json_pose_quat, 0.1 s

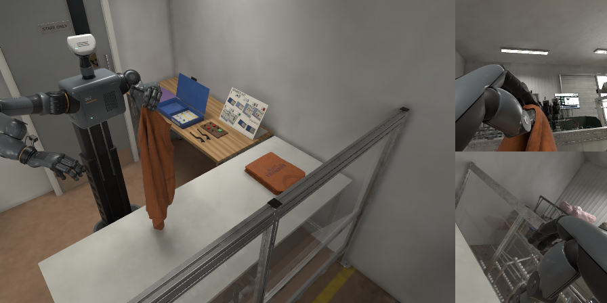R 621 -404 1450, 33 32 -89, 78 43 45, 83, tips 17 -3 124, 28 96 125, 6 97 124, -17 97 121. L 604 -35 1578, 55 -77 -34, -59 -7 -80, 0, tips 17 -44 121, 24 -56 126, 6 -53 125, -13 -48 121. Base. Camera 1585 -662 2195, -51 61 -60, 75 66 2
{"right": {"position": [0.621, -0.404, 1.450], "rotation": [0.066, 0.483, 0.843, 0.230], "gripper": 0.083, "thumb": [0.017, -0.003, 0.124], "index": [0.028, 0.096, 0.125], "middle": [0.006, 0.097, 0.124], "ring": [-0.017, 0.097, 0.121]}, "left": {"position": [0.604, -0.035, 1.578], "rotation": [0.020, -0.451, 0.683, -0.574], "gripper": 0.000, "thumb": [0.017, -0.044, 0.121], "index": [0.024, -0.056, 0.126], "middle": [0.006, -0.053, 0.125], "ring": [-0.013, -0.048, 0.121]}, "base": [0.000, 0.000, 0.000]}

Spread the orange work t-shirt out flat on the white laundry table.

{"right": {"position": [0.608, -0.406, 1.416], "rotation": [0.044, 0.451, 0.856, 0.250]}, "left": {"position": [0.606, -0.026, 1.585], "rotation": [-0.009, -0.472, 0.688, -0.551], "thumb": [0.021, -0.069, 0.108], "index": [0.022, -0.033, 0.115], "middle": [0.006, -0.043, 0.120], "ring": [-0.013, -0.047, 0.121]}}
